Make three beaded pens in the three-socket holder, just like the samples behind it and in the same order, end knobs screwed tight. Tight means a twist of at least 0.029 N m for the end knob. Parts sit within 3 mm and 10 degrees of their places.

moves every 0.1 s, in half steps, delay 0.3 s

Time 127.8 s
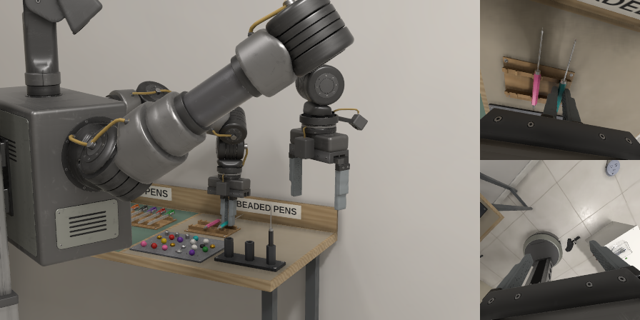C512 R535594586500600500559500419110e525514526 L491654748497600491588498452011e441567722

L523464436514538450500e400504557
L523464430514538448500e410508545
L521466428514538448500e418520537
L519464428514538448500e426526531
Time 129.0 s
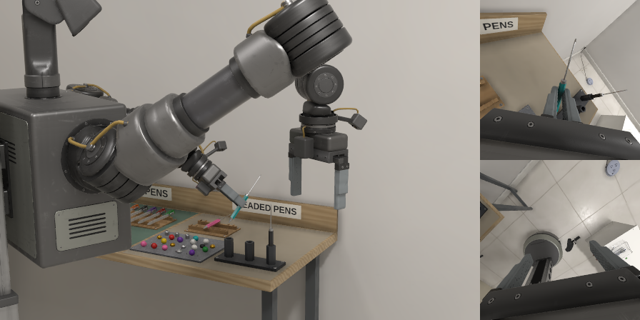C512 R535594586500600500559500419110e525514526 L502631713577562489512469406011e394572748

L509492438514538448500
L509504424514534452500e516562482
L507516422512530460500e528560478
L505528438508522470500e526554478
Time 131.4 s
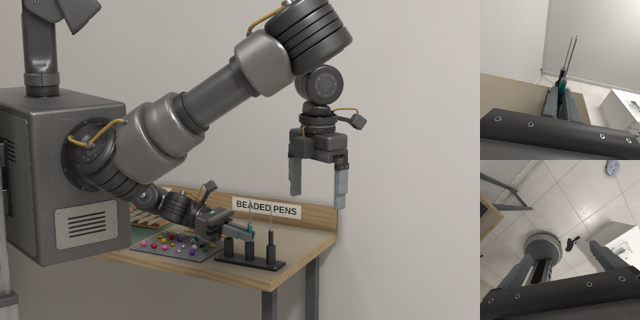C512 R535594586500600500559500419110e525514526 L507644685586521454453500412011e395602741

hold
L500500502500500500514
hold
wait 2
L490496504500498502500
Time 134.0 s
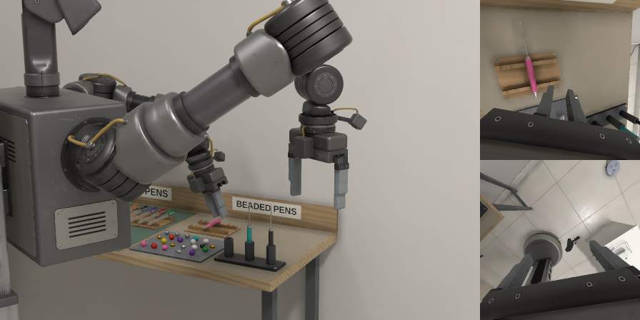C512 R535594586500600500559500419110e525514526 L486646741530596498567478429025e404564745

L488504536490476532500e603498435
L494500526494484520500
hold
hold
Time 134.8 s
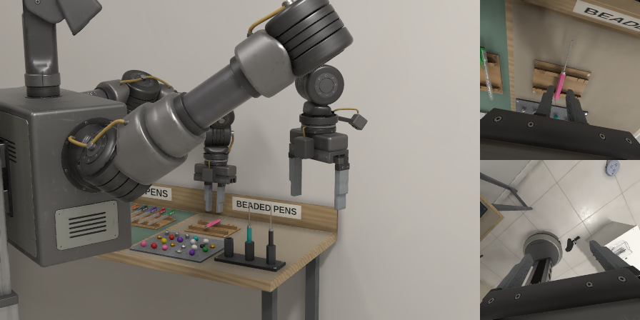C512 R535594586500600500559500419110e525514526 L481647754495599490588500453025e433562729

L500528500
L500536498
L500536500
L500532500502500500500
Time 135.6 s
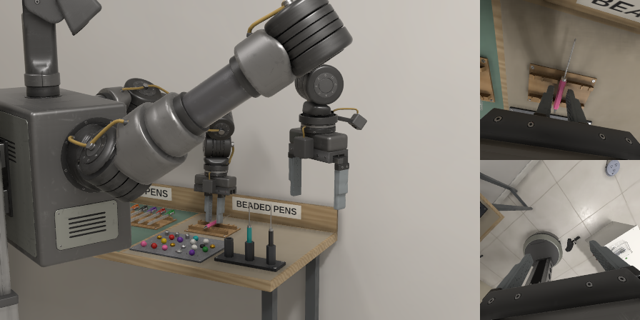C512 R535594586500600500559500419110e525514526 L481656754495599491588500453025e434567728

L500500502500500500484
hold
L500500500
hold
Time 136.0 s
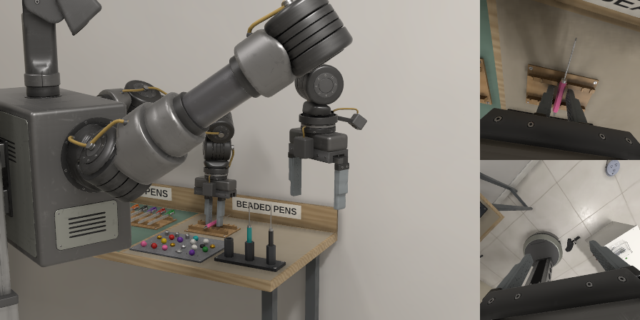C512 R535594586500600500559500419110e525514526 L481657754495599491588500453025e434568728

hold
hold
L500476496500502498500
L500454490502506494500
L504442476506514480500
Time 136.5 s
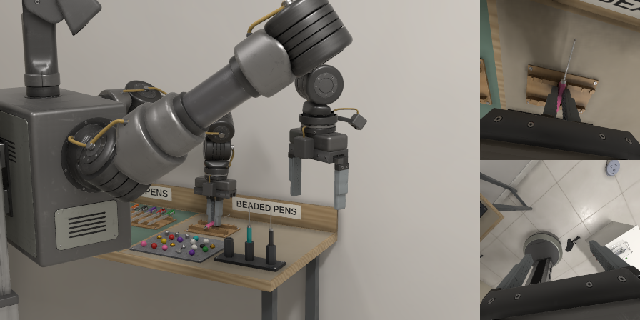C512 R535594586500600500559500419110e525514526 L481657754495599491588500453011e435568728

L508446462510524466500
L514454448512532454500
L517462440514538450500
L519466432514538448500e392522545
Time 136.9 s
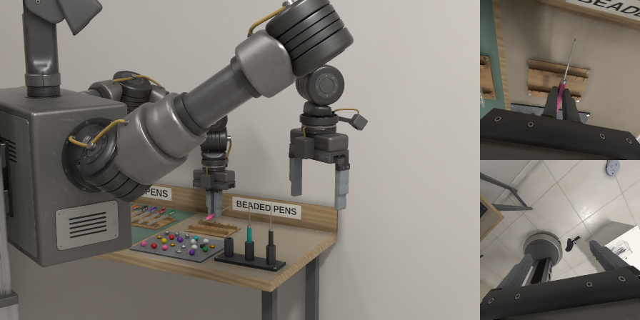C512 R535594586500600500559500419110e525514526 L481649751503600494585494447011e427562734

L521464430516538446500
L519464432514538446500
L517466430514540448500
L515466430514538448500
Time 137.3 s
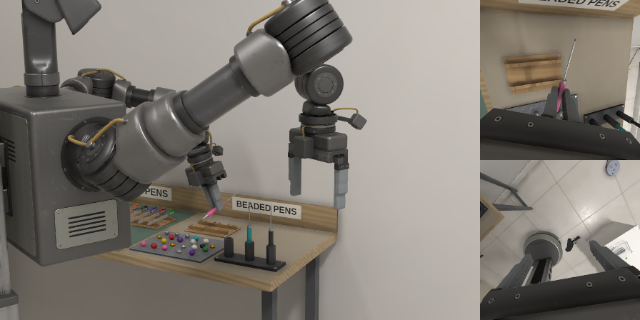C512 R535594586500600500559500419110e525514526 L485641739535594499563476427011e404560745

L515466430516538448500
L515468432516538448500
L515470434516540446500
L513474438514540448500
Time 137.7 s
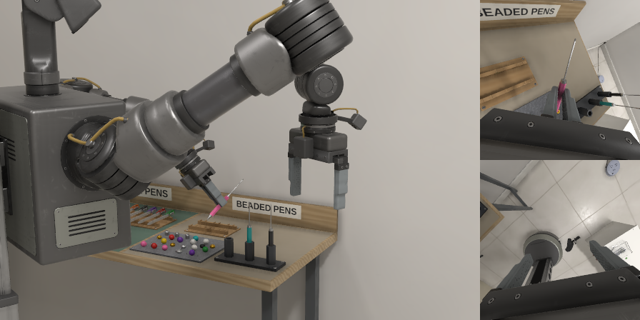C512 R535594586500600500559500419110e525514526 L489634726565576495532467411011e388567749

L509478442514540446500
L508482446514538446500e472552494
L508486446516538448500e486552492
L507494434516536450500e506558488
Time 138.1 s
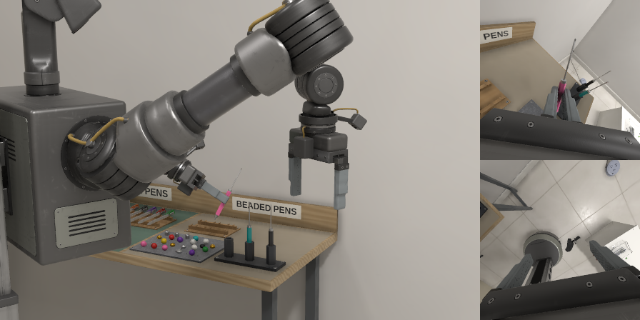C512 R535594586500600500559500419110e525513526 L492628711586547479491474404011e375580750

L507506426514532454500
L505522434510528464500
L504530454508520474500
L502522476504512484500
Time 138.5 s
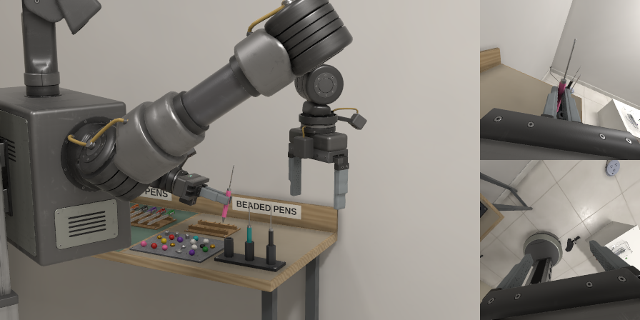C512 R535594586500600500559500419110e525514526 L493626699590520461462492408011e375590748

hold
hold
hold
L500512500
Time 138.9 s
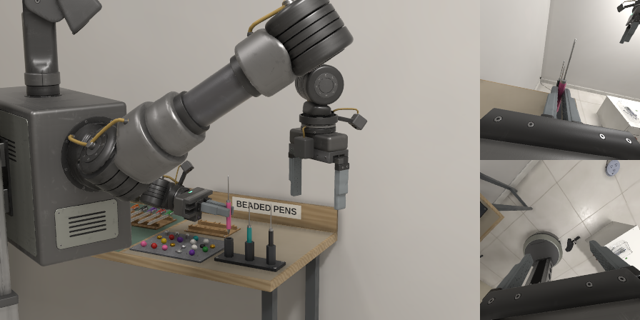C512 R535594586500600500559500419110e525514526 L494630693588510453453501412011e378597746

L500524500
L500532500
L500530500
L500530500500500502500
L500530500502500506500
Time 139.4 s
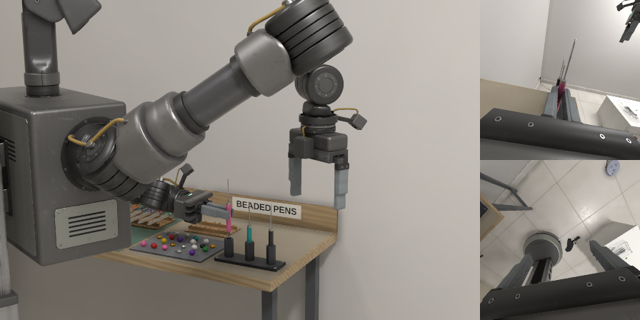C512 R535594586500600500559500419110e525514526 L494632692588510453453500412011e379598745

L500530500504498510500
L500526500506498512500
L498522502506500512500
L498520502506500510500
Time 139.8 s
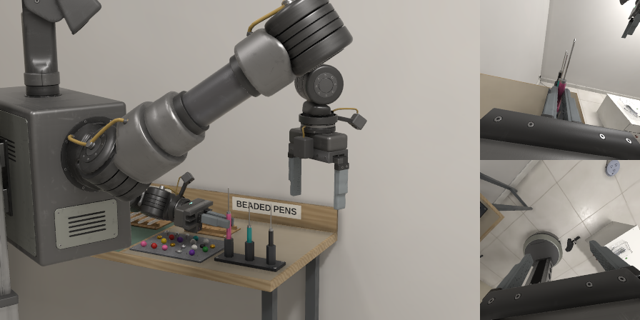C512 R535594586500600500559500419110e525514526 L494638693587512453453500412011e379601744

L500514502
L500506500502500502500
hold
hold
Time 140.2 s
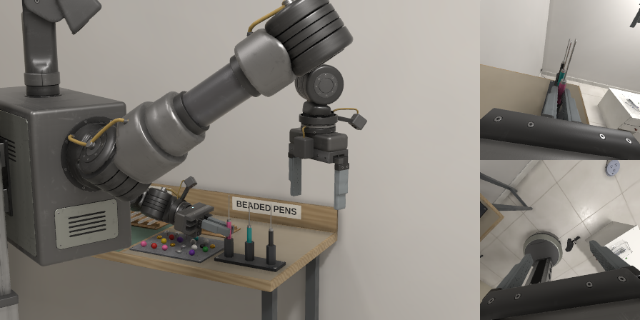C512 R535594586500600500559500419110e525514526 L494643692587520454453500412011e380600744

L500500502500500500513
hold
hold
hold
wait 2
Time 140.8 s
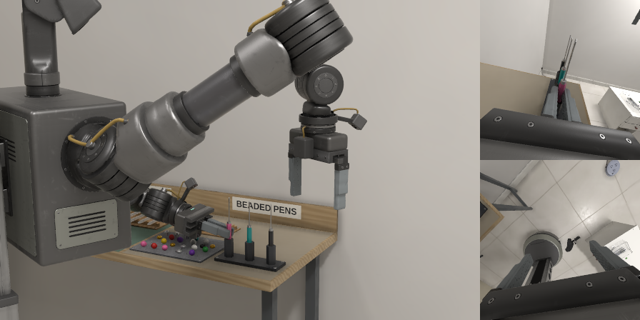C512 R535594586500600500559500419110e525514526 L494644693586521454453500412016e381600744

L490494504500500502500
L472488514500498504500
L460486522500494510497e462466514
L462492522500488520500
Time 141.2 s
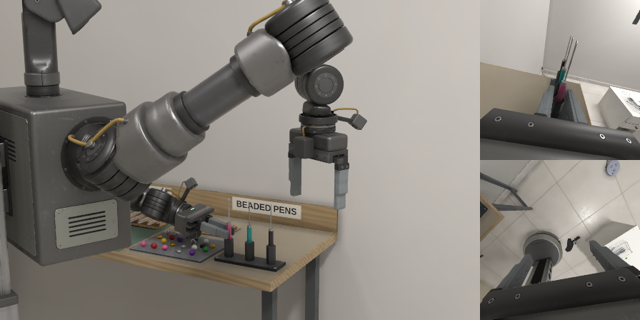C512 R535594586500600500559500419110e525514526 L493643693586521454453500412024e380600744

L474498518500482534500
L488506510500476548500
L494512506502472556500
L496512504503470558500
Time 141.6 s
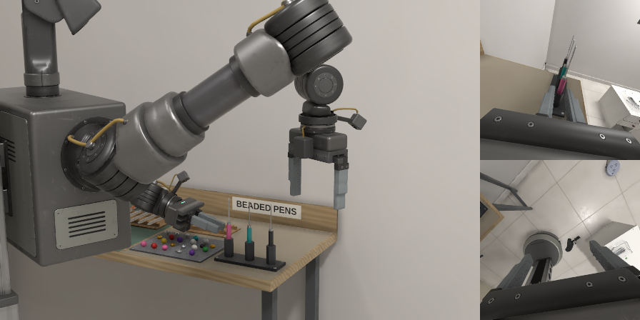C512 R535594586500600500559500419110e525514526 L487642697586529459459496409021e375595746

L492512506502470556500
L490510506502468556500
L486508508503468558500
Re500500498 L486506508503468560500e620408475
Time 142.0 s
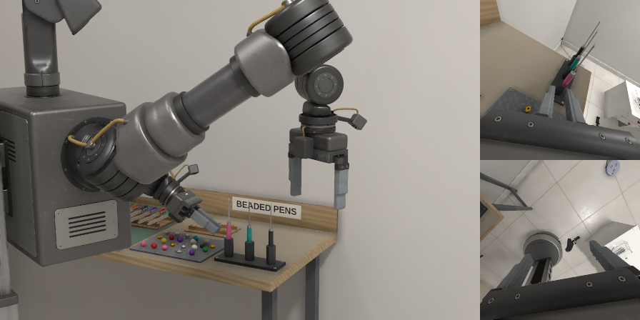C512 R535594586500600500559500419110e525514526 L485644698576559475480485403021e380584749

Re500500498 L484506510503468560500e618412465
L480508508503468560500e612422457
L476508508503468560500e604442451
L476508508503468560500e598458447
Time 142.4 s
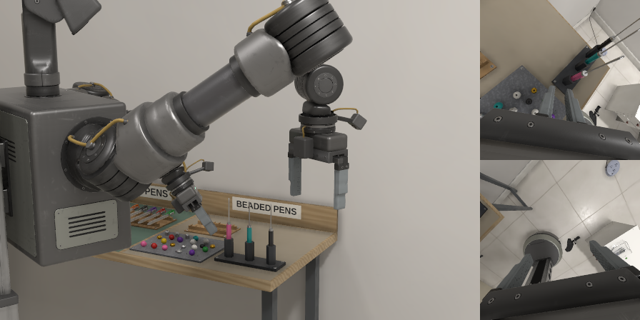C512 R535594586500600500559500419110e525514526 L483645700552585490508483402021e399570747

L470512512500472554500e578478453
L464518516500476544500e550482468
L460524522500484530500e522486484
L460528526500492516500e500492498
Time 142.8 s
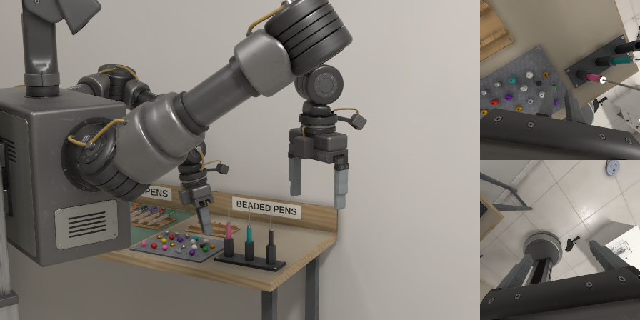C512 R535594586500600500559500419110e525514526 L478647703513599499536495407021e422556736

L470522520
hold
hold
hold
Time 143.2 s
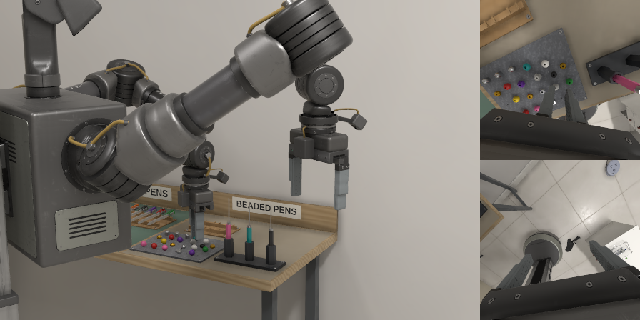C512 R535594586500600500559500419110e525514526 L471651707500600500543500410021e425555734

hold
hold
L498516502
L498530502
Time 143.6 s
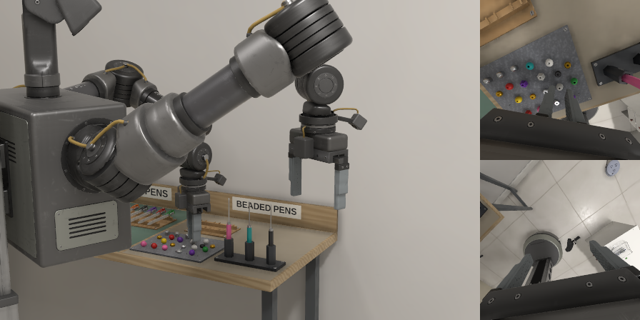C512 R535594586500600500559500419110e525514526 L470652707500600500543500410021e423555735

L498536500
L500530500
L500518500
hold
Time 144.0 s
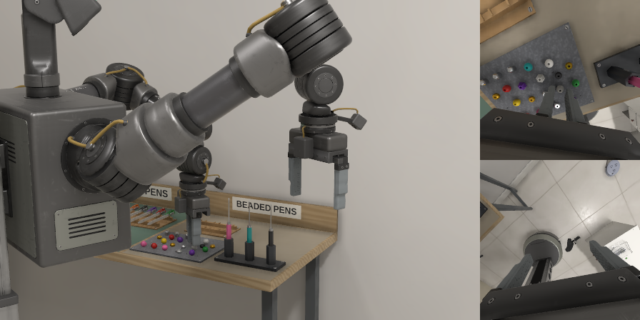C512 R535594586500600500559500419110e525514526 L470656707500600500543500410021e424557735

hold
L500500500500500500491
hold
hold
hold
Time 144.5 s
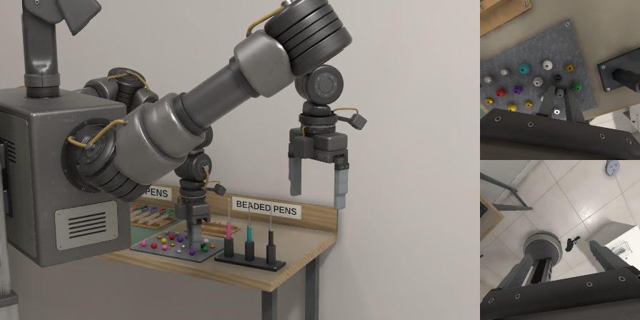C512 R535594586500600500559500419110e525514526 L470659707500600500543500410021e424560735

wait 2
L500478500
L502452498
L512424492
L522410482
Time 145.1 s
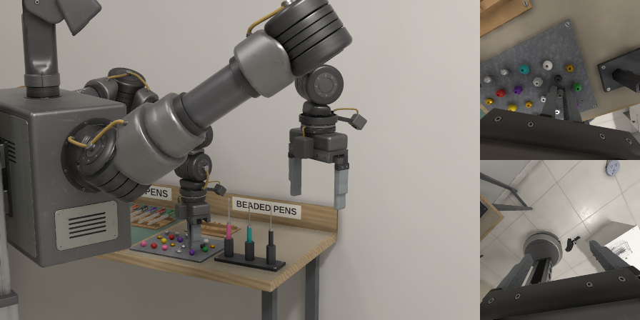C512 R535594586500600500559500419110e525514526 L470659707500600500543500410014e424560735

L532402474
L540402468500500500500e524420464
L546402466e528408452
L550404466e530418448
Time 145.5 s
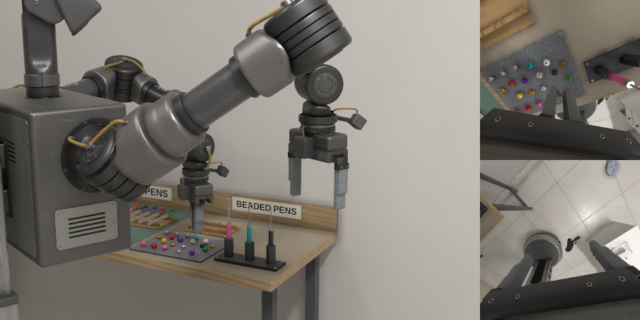C512 R535594586500600500559500419110e525514526 L473644705500600500543500410014e424552734

L554416466e534442446
L558428465e535446442
L554450472e533454442
L544468480e528468454
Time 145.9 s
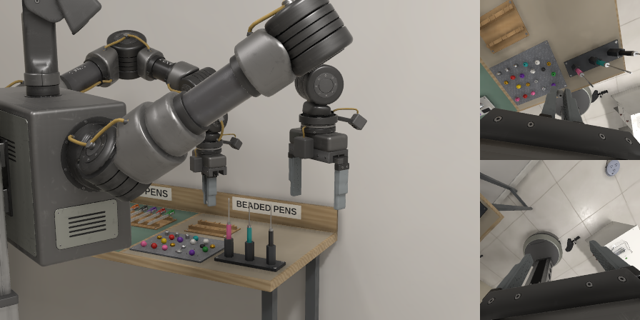C512 R535594586500600500559500419110e525514526 L483623698500600500543500410014e431533723

L524486490
hold
hold
hold
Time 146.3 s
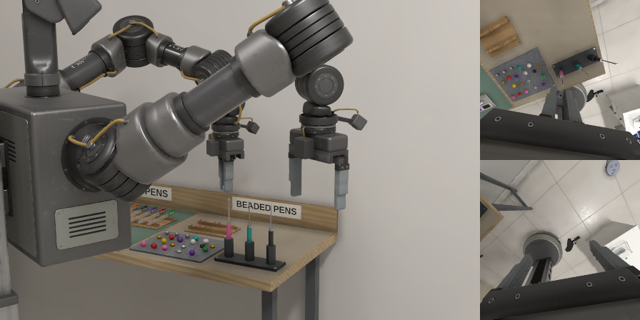C512 R535594586500600500559500419110e525514526 L492615693500600500543500410014e436527714

hold
L502510498
L502520498
L502526498
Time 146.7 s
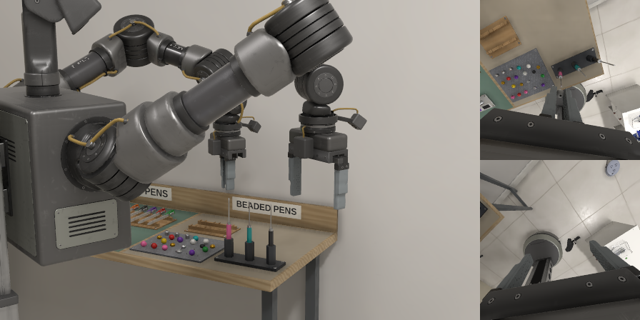C512 R535594586500600500559500419110e525514526 L492615694500600500543500410014e436527714

L500524498
L500522498
L500520500
L500528502
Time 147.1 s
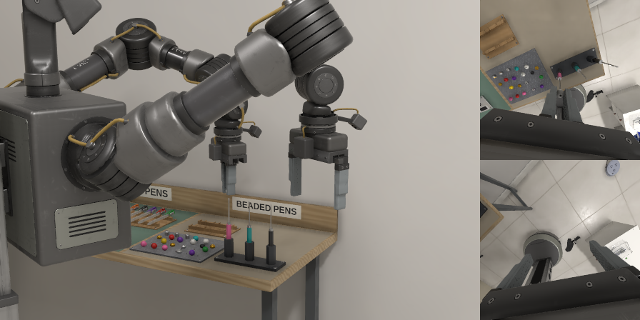C512 R535594586500600500559500419110e525514526 L493619693500600500543500410014e437529715

L498538502
L498548500
L498552500
L500550500
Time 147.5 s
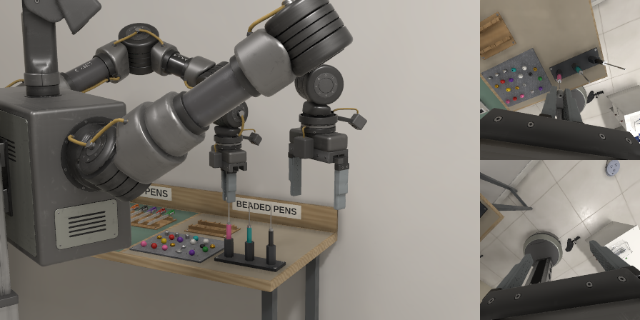C512 R535594586500600500559500419110e525514526 L493624693500600500543500410014e439532715

L500540502
L500526500
hold
hold
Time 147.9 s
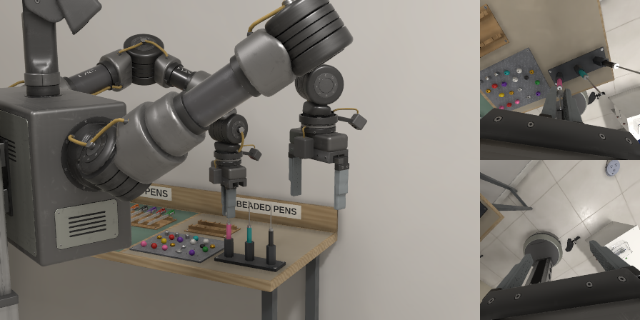C512 R535594586500600500559500419110e525514526 L492635693500600500543500410014e441540717

hold
L500498500500500500507
hold
hold
hold
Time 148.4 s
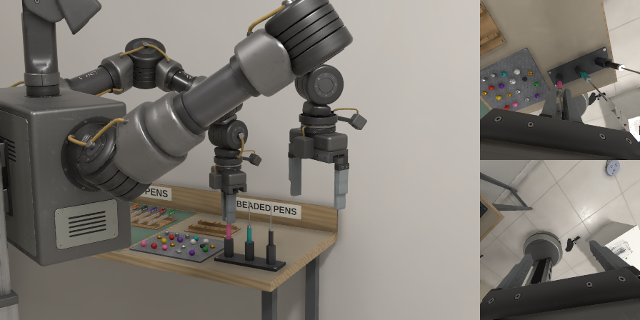C512 R535594586500600500559500419110e525514526 L492636693500600500543500410014e441541717

L498496500
L498476500
L500450500
L500418502
L496402506
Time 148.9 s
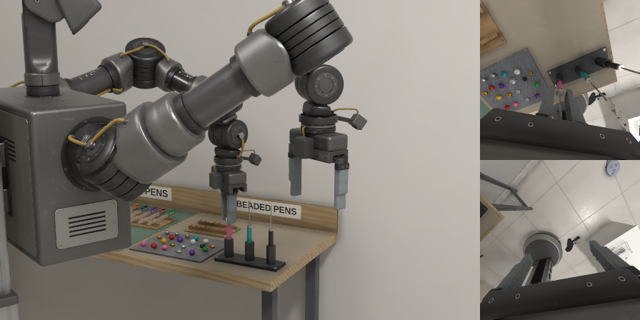C512 R535594586500600500559500419110e525514526 L492635693500600500543500410021e441540717

L488416522500498500500e468440498
L480452542
L474518554500496500500
L472572552
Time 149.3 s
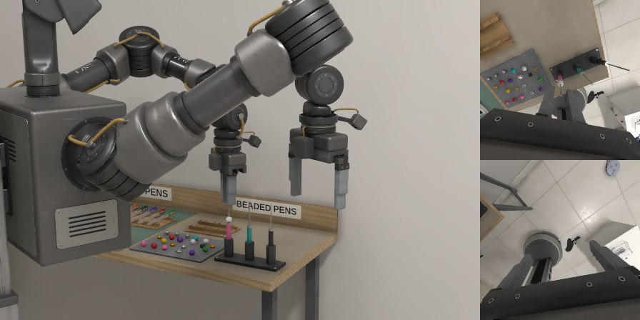C512 R535594586500600500559500419110e525514526 L492619694500600500543500410021e436529716

L472608546
L476612538500498500500
L476610532
L478604528
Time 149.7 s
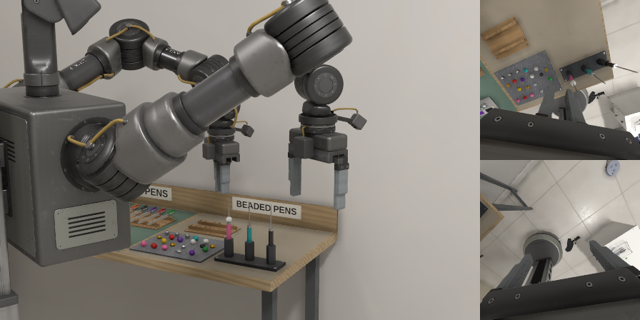C512 R535594586500600500559500419110e525514526 L488622703500600500545500411021e432531721

L482584524502498500500
L488560518
L492532508
L496512502
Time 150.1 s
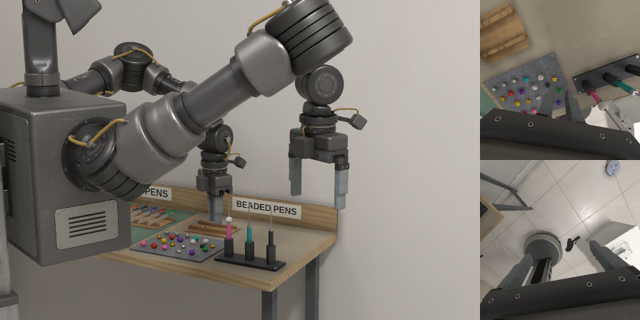C512 R535594586500600500559500419110e525514526 L483644709500600500546500411021e431546728

hold
hold
hold
L502514500e504504498
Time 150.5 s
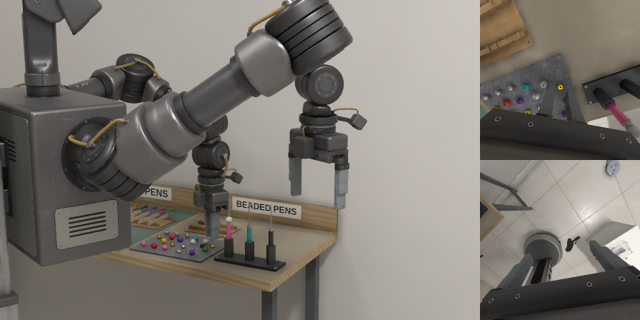C512 R535594586500600500559500419110e525514526 L481652712500600500546500411021e431551729

L502528500e506512498
L500534500
L500530500
L500520498
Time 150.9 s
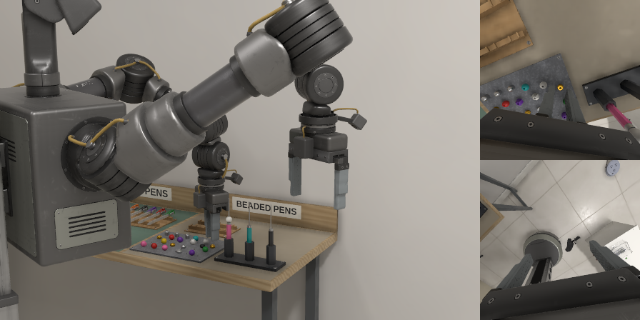C512 R535594586500600500559500419110e525514526 L481655712500600500546500411021e432552729

hold
L500500500
L500498500500500500490
hold
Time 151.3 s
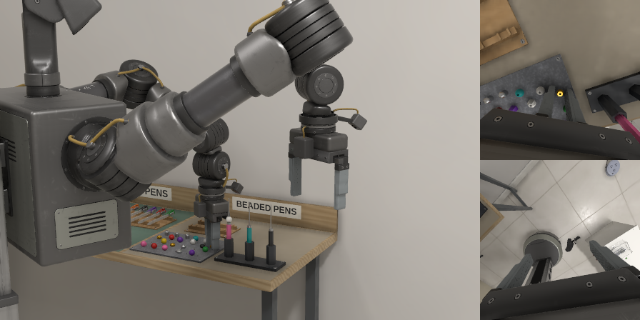C512 R535594586500600500559500419110e525514526 L481659712500600500546500411021e433555729

hold
hold
hold
hold
L498478500500500500497
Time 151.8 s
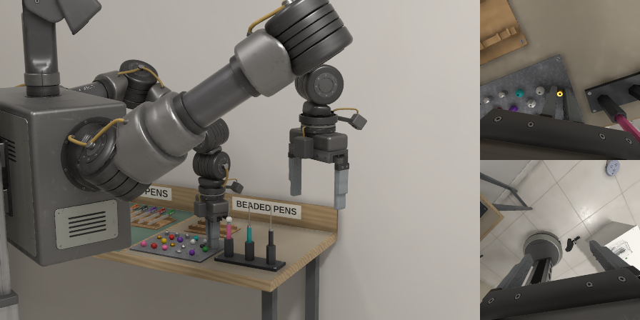C512 R535594586500600500559500419110e525514526 L481659712500600500546500411013e433555729

L500456500
L504426494
L508412484
L516398476
L518398470
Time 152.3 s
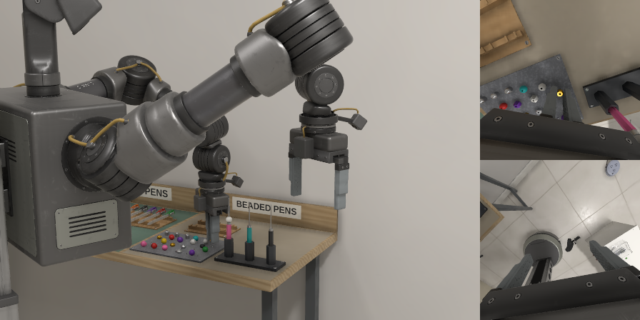C512 R535594586500600500559500419110e525514526 L482653712500600500546500411013e432552729

L522398466e504430470
L524400462498500500500e506432464
L526412456
L528426448
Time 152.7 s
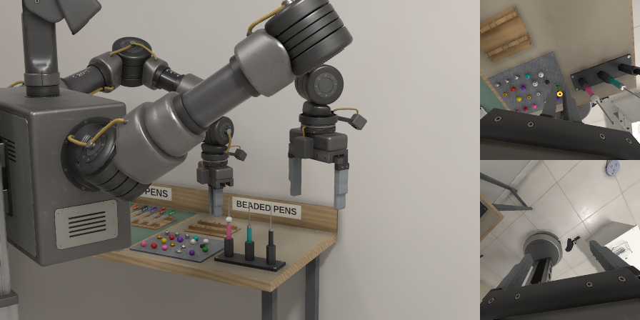C512 R535594586500600500559500419110e525514526 L485633707500600500547500411013e431541726

L528450450
L522474460
L514490476
hold
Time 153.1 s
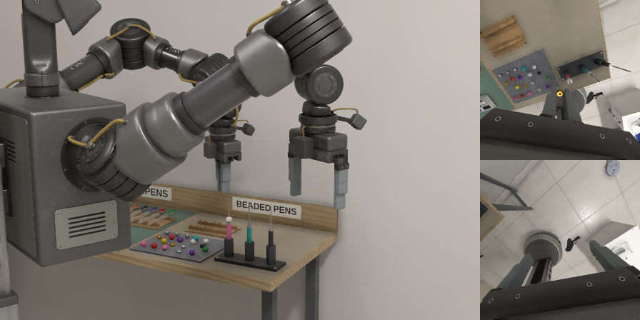C512 R535594586500600500559500419110e525514526 L490617698500600500547500412013e433529719

hold
hold
hold
L502512500
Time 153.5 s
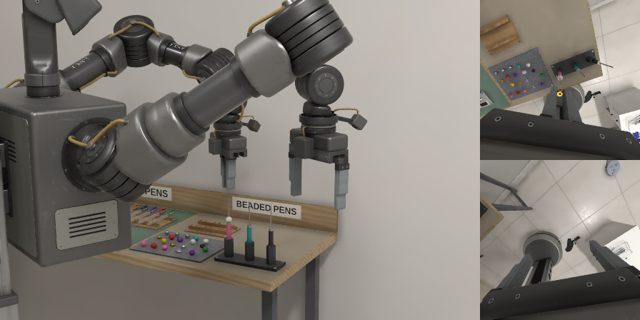C512 R535594586500600500559500419110e525514526 L492615693500600500547500412013e436527714

L502522500
L502528500
L502526500
L500524500
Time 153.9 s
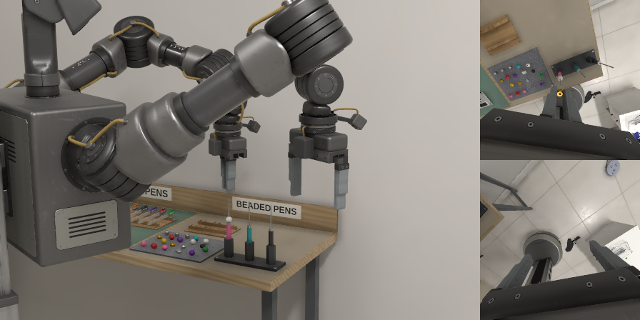C512 R535594586500600500559500419110e525514526 L492616693500600500547500412013e436528715

L500524500
L500534500
L498546500
L498550502
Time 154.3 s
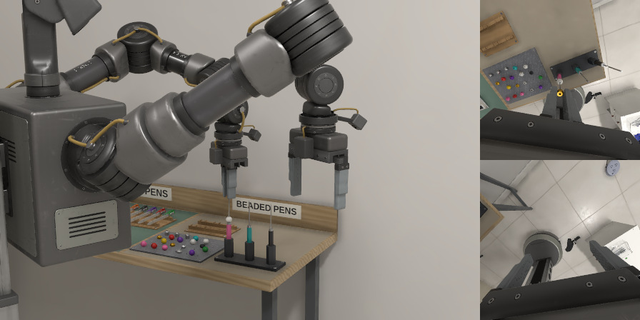C512 R535594586500600500559500419110e525514526 L493621693500600500547500412013e438531715

L498546500
L500528500
hold
hold
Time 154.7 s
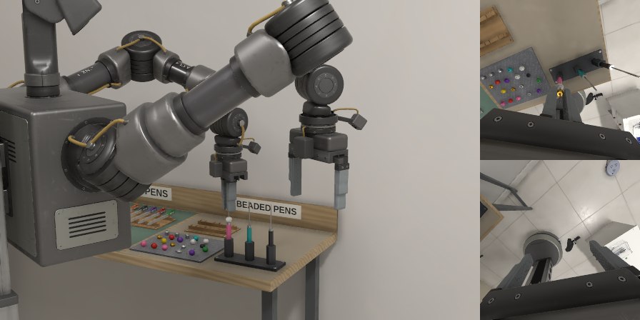C512 R535594586500600500559500419110e525514526 L493631694500600500547500412013e440538717

hold
L500500500
L500500500500500500507
hold
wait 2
